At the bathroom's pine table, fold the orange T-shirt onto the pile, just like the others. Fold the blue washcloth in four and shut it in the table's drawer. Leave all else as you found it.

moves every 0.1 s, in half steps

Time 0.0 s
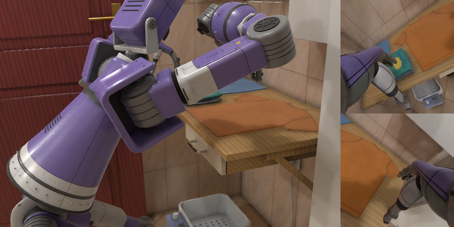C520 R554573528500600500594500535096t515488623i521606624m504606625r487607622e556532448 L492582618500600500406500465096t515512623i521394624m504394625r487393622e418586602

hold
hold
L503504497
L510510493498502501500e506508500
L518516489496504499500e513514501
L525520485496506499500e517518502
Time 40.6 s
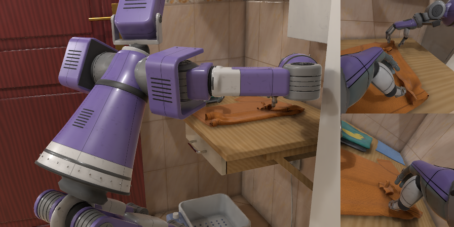C520 R596608580499595531503469595045t515517625i521577625m504577625r488577622e582562470 L538605579518576438403504477045t515483624i521423625m504424625r488423622e436593621

R498508509518484497500
R498506509518482499500
R497512511516484500500
R497528518
R495540526502496499500e506512528
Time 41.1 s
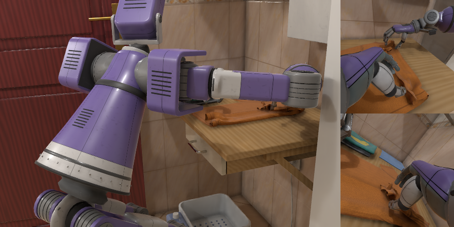C520 R595613584496591542492458590045t515517625i521577625m504577625r488577622e583567471 L538605579518576438403504477045t515483624i521423625m504424625r488423622e436593621

R494528531e507504531
R496508530
R494498531
R494496531
R494498531
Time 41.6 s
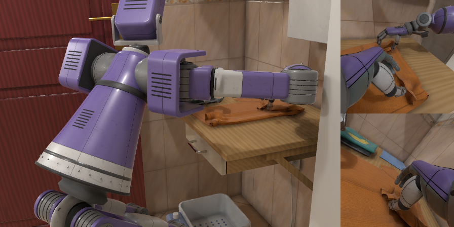C520 R594614592496591541492458590045t515517625i521577625m504577625r488577622e584568479 L538604579518576438403504477045t515483624i521423625m504424625r488423622e436593621

R496500530
R496498530
R496496530
R496494530
R496496530
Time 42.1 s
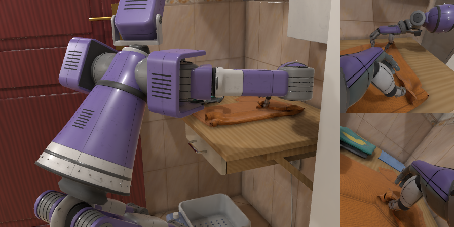C520 R593614600496591541492458591045t515517625i521577625m504577625r488577622e585567487 L538605579518576438403504477045t515483624i521423625m504424625r488423622e436593621

R498496530
R498496530
R496498530
R496504530
R496508530
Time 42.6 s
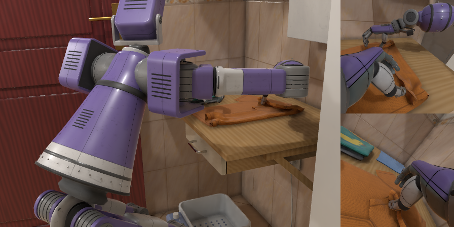C520 R592614608496591541492458591045t515517625i521577625m504577625r488577622e585568495 L538605579518576438403504477045t515483624i521423625m504424625r488423622e436593621

R498508530e496498532
R498508530
R498504530
R497500526
R496488524
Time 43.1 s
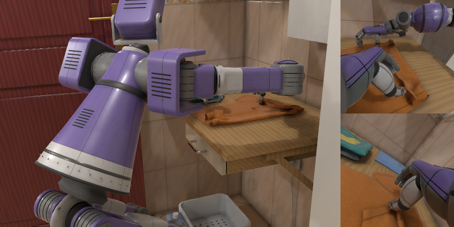C520 R592615616496591541492458591045t515517625i521577625m504577625r488577622e584568502 L538605579518576438403504477045t515483624i521423625m504424625r488423622e436593621

R497480519
R498476517
R497474518
R497476518
R499486511
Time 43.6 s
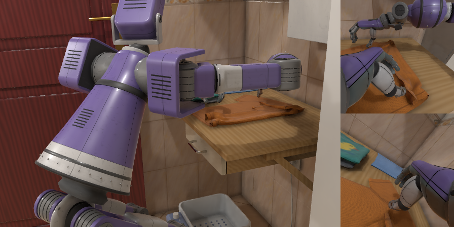C520 R591609620496591541492458591045t515517625i521577625m504577625r488577622e583565507 L538605579518576438403504477045t515483624i521423625m504424625r488423622e436593621

hold
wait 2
R501500498 B500500501
R502500493502502499500 L501500498500502500500 B501499503
R505500488500504500500 L502500493 B501497506
R508500485500504500500 L504500491500504500500 B501496509
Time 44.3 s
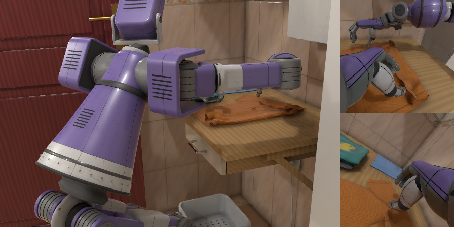C520 R591608620496591542492458590045t515517625i521577625m504577625r488577622e584565507 L538605580518576438403504477045t515483624i521423625m504424625r488423622e436593620

R511500480500504500500 L505500488500506500500 B502495512
R512500476500506500500 L506500486500506500500 B502495514
R515500473500506500500 L506500484500506500500 B503494517
R516500467500508500500 L505500482500508500500 B503493519
R518498466500508500500e506480469 L507500481500508500500 B503492520
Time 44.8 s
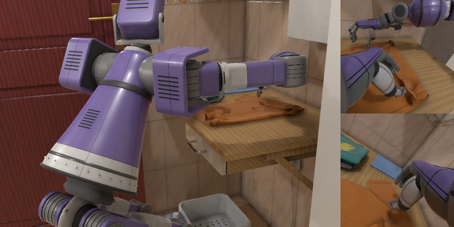C520 R591608620496591542492458590045t515517625i521577625m504577625r488577622e588563506 L538604579518576438403505477045t515483624i521423625m504424625r488423622e436593618

R519502464500508500500 L509502481501508502500 B503492521
R518500462500508500500 L507500479501508502500 B504492523
R518500462500510500500 L506500478500510500500 B504492524
R520500461498510501500 L508500477500510500500 B504491524
R520500459498508501500 L508500477500510500500 B504491523
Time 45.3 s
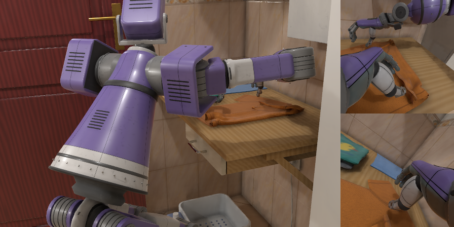C520 R591608621496591542492458590045t515517625i521577625m504577625r488577622e593558507 L538605580518577438403504477045t515483624i521423625m504424625r488423622e435594615

R520500459500508500500 L508498477500508500500 B504491523
R518502462500510500500 L507500479500508500500 B504492523
R518500466500508500500e502480470 L507500481500508500500 B503492522
R516500469500508500500e500484471 L507500481500508500500 B503492520
R514500469500508500500e500490471 L505500482500508500500 B503493518
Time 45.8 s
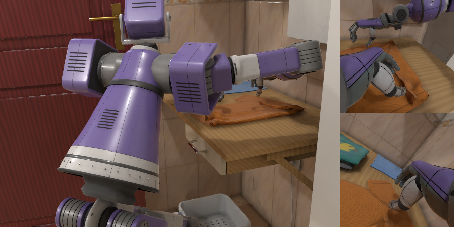C520 R591608621496591542492458590045t515517625i521577625m504577625r488577622e598554508 L538604580518577438403504477045t515483624i521423625m504424625r488423622e435593611

R513500472498506501500e501494473 L506502484500508500500 B503494517
R510500476498504501500e503502472 L505500488500506500500 B502495515
R507498481500504500500 L504498491500504500500 B502495512
R508500485500504500500 L502498491 B502496509
R506500490 L502500493500502500500 B501498506
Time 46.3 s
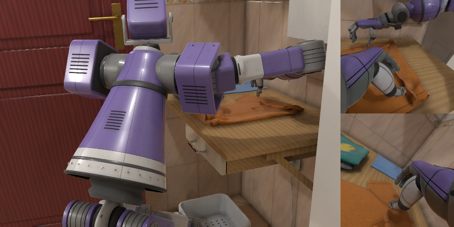C520 R591608621496591542491458590045t515517625i521577625m504577625r488577622e601554508 L538604580518577438403504476045t515483624i521423625m504424625r488423622e435594610

B500499504
R499500498
hold
hold
hold
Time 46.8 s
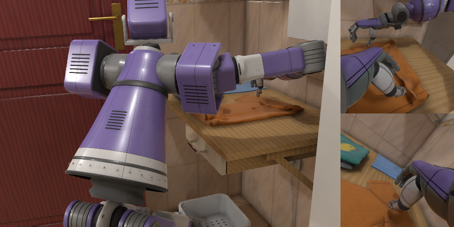C520 R590608621496591542491458590045t515517625i521577625m504577625r488577622e602554508 L538604580518577438403504476045t515483624i521423625m504424625r488423622e435594610

R499500504498500501500 L497500503504506499500
R498502509496500499500 L494502508507512496500
R497502511496500499500e500504515 L492504510509518495500
R499502513494500500500e500508516 L491506511509520495500
R500502515494500500500e500504516 L491504511509522495500
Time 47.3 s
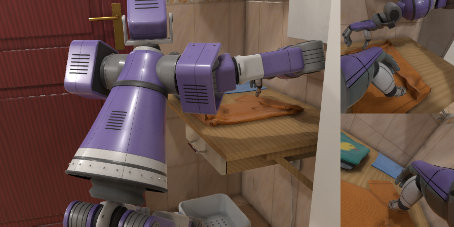C520 R590609623496592538491461592045t515517625i521577625m504577625r488577622e601555511 L536605582514580441401508488045t515483624i521423625m504424625r488423622e435594610

R497500518493500498500e500500521 L491504513510524493500
R497502518493500498500e498500523 L489504513512526492500
R498504517492500500500e498500523 L488504516512526492500
R499504519492500500500e495500526 L488506516515528494500e504500499
R497502519491500498500 L486506516515530494500e511492501
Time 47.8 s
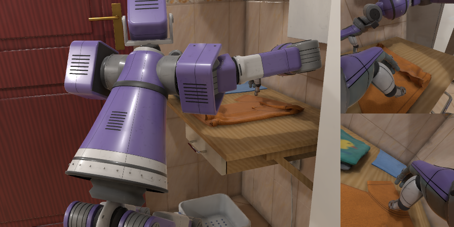C520 R590610628496595532491468594045t515517625i521577625m504577625r488577622e600555518 L533607586506585448402515513045t515483624i521423625m504424625r488423622e437594610

R498502521491500498500 L486506516514532492500e511490501
R496504522489500499500 L484506517516532491500
R498504523489502499500 L484506517518534491500
R498504521491502498500 L484506519518534491500
R498504521491500498500 L484506517516532491500
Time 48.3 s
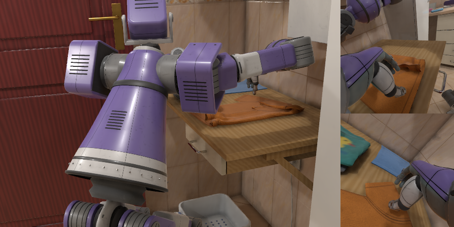C520 R589611633497597523491477597045t515517625i521577625m504577625r488577622e598553526 L529609591500592461412518543045t515483624i521423625m504424625r488423622e440592610

R496504522491500498500 L484506517517534493500
R496504522489500499500 L484508517517534493500
R498504521489500499500 L484508517516532491500
R498502521491500498500 L486506516514530492500
R496502522491500498500 L485506514515532494500
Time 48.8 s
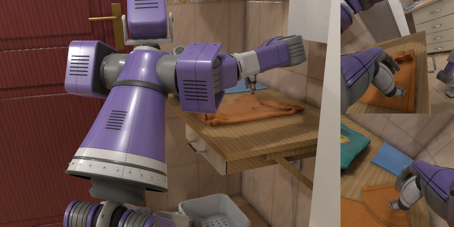C520 R588612638498599514491486598045t515517625i521577625m504577625r488577622e595553535 L524611596498597475430516570045t515483624i521423625m504424625r488423622e443590611

R498502521491500498500 L485506514515530494500
R497504519491500498500 L485506514514528492500
R498504517493500498500 L485506514512526492500
R498502515494500500500 L487504512513524494500
R498502515494500500500 L489504511511522495500
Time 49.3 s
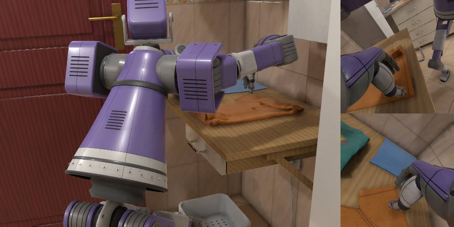C520 R588613643499600507490493599045t515517625i521577625m504577625r488577622e591554543 L521612600499599487451511587045t515483624i521423625m504424625r488423622e445588611

R495502514496500499500 L491504511511522495500
R497504511496500499500 L490506509509518495500
R499502511496500499500 L491504507508514498500
L495502504504508499500
L499500502502504499500
